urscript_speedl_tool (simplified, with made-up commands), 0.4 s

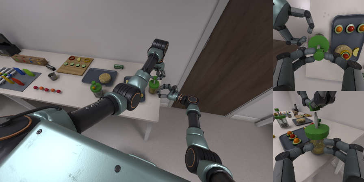R 168 609 479, -70 24 67, 69 0 72, 22, tips 0 -20 129, 12 19 130, -12 19 130. L 128 532 510, 3 100 0, -99 3 10, 18, tips 0 20 129, 12 -15 131, -12 -15 130. Base. Head 20 53. Camera 684, 0 80 60, 100 0 0

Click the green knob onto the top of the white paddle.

right: speedl(in_tool([0.000, 0.000, 0.000, 0.00, 0.00, 0.00]), a=5)
right: rq_move(212)
right: set_thumb([0.000, 0.000, 0.000])
right: set_index([0.000, 0.000, 0.000])
right: set_middle([0.000, 0.000, 0.000])
left: speedl(in_tool([-0.001, 0.001, 0.020, 0.00, 0.00, 0.00]), a=5)
left: rq_move(250)
left: set_thumb([0.000, 0.000, 0.000])
left: set_index([0.000, 0.000, 0.000])
left: set_middle([0.000, 0.000, 0.000])
set_base([0.000, 0.000, 0.000])
set_head([0.00, 0.00])
